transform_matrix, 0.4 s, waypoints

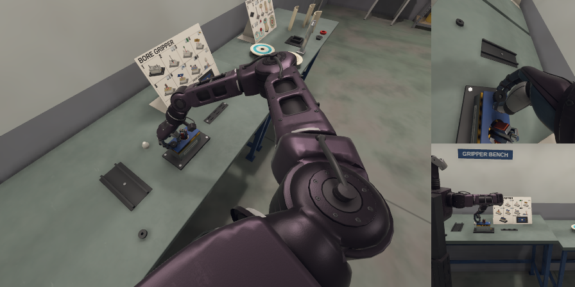R 483 -121 99, -3 -11 -99, 27 96 -11, 23, tips 12 19 105, 20 54 106, 5 55 106, -8 34 55, -18 32 50. Base. Camera 107 -45 618, 45 -33 -83, -60 -80 0
matrix: -0.963 0.268 -0.032 0.483 0.270 0.957 -0.109 -0.121 0.001 -0.113 -0.994 0.099; gripper: 0.023; thumb: 0.012 0.019 0.105; index: 0.020 0.054 0.106; middle: 0.005 0.055 0.106; ring: -0.008 0.034 0.055; little: -0.018 0.032 0.050
base: 0.000 0.000 0.000

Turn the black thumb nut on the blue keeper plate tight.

matrix: -0.555 0.827 -0.094 0.485 0.832 0.552 -0.059 -0.122 0.002 -0.111 -0.994 0.099; gripper: 0.005; thumb: 0.014 0.036 0.101; index: 0.019 0.046 0.103; middle: 0.005 0.045 0.102; ring: -0.008 0.034 0.052; little: -0.018 0.032 0.048
